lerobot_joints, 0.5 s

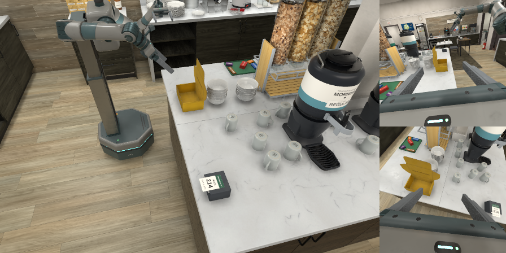R joints 49 126 -52 93 -47 57 -34, 371 -760 460, 64 3 -77, 7 -100 2, 128. L joints 35 33 -11 115 -69 76 -35, 524 101 377, 0 -98 -17, -100 0 3, 128. Torso joints 825. Base. Camera 170 -1889 1110, 20 68 -70, 96 -28 0
{"right_j1.pos": 49.1, "right_j2.pos": 125.8, "right_j3.pos": -51.5, "right_j4.pos": 93.3, "right_j5.pos": -47.0, "right_j6.pos": 57.0, "right_j7.pos": -34.4, "right_grip.pos": 100, "left_j1.pos": 35.1, "left_j2.pos": 33.4, "left_j3.pos": -11.1, "left_j4.pos": 115.5, "left_j5.pos": -68.6, "left_j6.pos": 75.6, "left_j7.pos": -35.0, "left_grip.pos": 100, "t1.pos": 825.0, "forward.pos": 0.0, "left.pos": 0.0, "turn_left.pos": 0.0}

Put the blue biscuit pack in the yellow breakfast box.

{"right_j1.pos": 49.1, "right_j2.pos": 125.7, "right_j3.pos": -51.6, "right_j4.pos": 93.2, "right_j5.pos": -47.0, "right_j6.pos": 57.1, "right_j7.pos": -34.5, "right_grip.pos": 100, "left_j1.pos": 35.1, "left_j2.pos": 33.4, "left_j3.pos": -11.2, "left_j4.pos": 115.6, "left_j5.pos": -68.7, "left_j6.pos": 75.6, "left_j7.pos": -34.9, "left_grip.pos": 100, "t1.pos": 824.9, "forward.pos": 48.8, "left.pos": 135.0, "turn_left.pos": -1.5}
